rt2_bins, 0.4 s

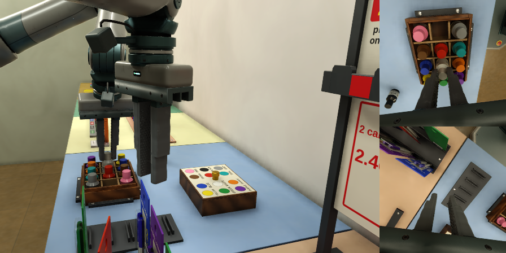R 525 -271 168, 0 0 -100, -50 87 0, 26. L 448 51 85, -4 26 -96, -99 -16 0, 18. Base. Camera 476 -702 353, 24 94 -25, 97 -24 3

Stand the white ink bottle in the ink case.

0 128 128 128 128 128 128 204 128 128 117 127 128 128 255 128 128 128
